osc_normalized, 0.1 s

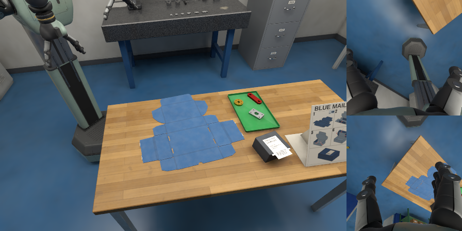R 533 -172 460, 0 0 -100, 0 100 0, 126, tips 0 -75 145, 23 74 147, 0 74 147, -23 74 147. L 415 251 481, 0 0 -100, 0 -100 0, 126, tips 0 103 125, 23 -102 129, 0 -102 129, -23 -102 129. Base. Camera 1392 -465 869, -46 52 -72, 78 63 -4

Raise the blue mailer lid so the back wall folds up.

[0.000, 0.000, 0.000, 0.000, 0.000, 0.000, -1.00, 0.000, 0.000, 0.000, 0.000, 0.000, 0.000, 0.000, 0.000, 0.000, 0.000, 0.000, 0.000, 0.000, 0.000, 0.000, 0.000, 0.000, 0.000, -1.00, 0.000, 0.000, 0.000, 0.000, 0.000, 0.000, 0.000, 0.000, 0.000, 0.000, 0.000, 0.000, 0.059, 0.099, -0.028]
